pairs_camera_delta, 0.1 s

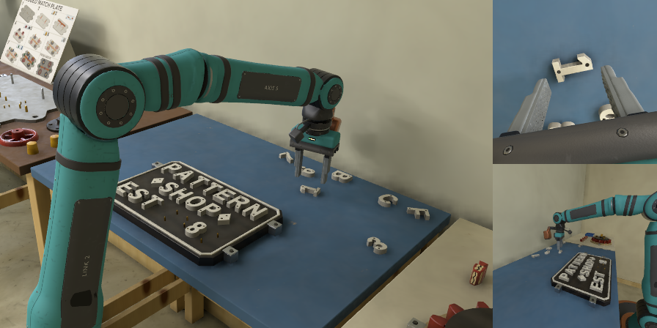R 162 27 1316, -4 90 44, -89 -24 39, 58. Camera 652, 4 -89 -44

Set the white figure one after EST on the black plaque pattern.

position x=+0 y=+4 z=+1 rotation rx=+0.0 ry=+0.0 rz=-0.2
